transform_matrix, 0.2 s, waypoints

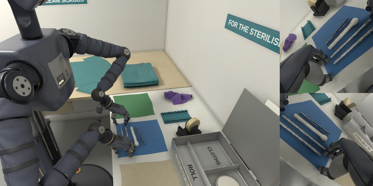R 368 -81 868, 0 0 -100, 93 36 0, 31, tips 15 24 124, 21 70 125, 4 70 125, -12 70 122, -28 73 109. L 324 122 866, 0 0 -100, -100 -9 0, 32, tips 15 -24 125, 21 -70 126, 4 -71 125, -13 -71 121, -27 -73 109. Base. Camera 496 -663 1611, -6 83 -56, 100 6 -1
right matrix: -0.365 0.931 0.000 0.368 0.931 0.365 -0.001 -0.081 -0.001 0.000 -1.000 0.868; gripper: 0.031; thumb: 0.015 0.024 0.124; index: 0.021 0.070 0.125; middle: 0.004 0.070 0.125; ring: -0.012 0.070 0.122; little: -0.028 0.073 0.109
left matrix: 0.092 -0.996 0.001 0.324 -0.996 -0.092 0.002 0.122 -0.002 -0.001 -1.000 0.866; gripper: 0.032; thumb: 0.015 -0.024 0.125; index: 0.021 -0.070 0.126; middle: 0.004 -0.071 0.125; ring: -0.013 -0.071 0.121; little: -0.027 -0.073 0.109
base: 0.000 0.000 0.000

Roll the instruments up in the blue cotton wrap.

right matrix: -0.366 0.931 0.000 0.369 0.931 0.366 -0.002 -0.081 -0.002 -0.001 -1.000 0.863; thumb: 0.015 0.023 0.124; ring: -0.012 0.071 0.122
left matrix: 0.093 -0.996 0.000 0.324 -0.996 -0.093 0.002 0.122 -0.002 -0.001 -1.000 0.862; thumb: 0.015 -0.023 0.125; index: 0.021 -0.069 0.126
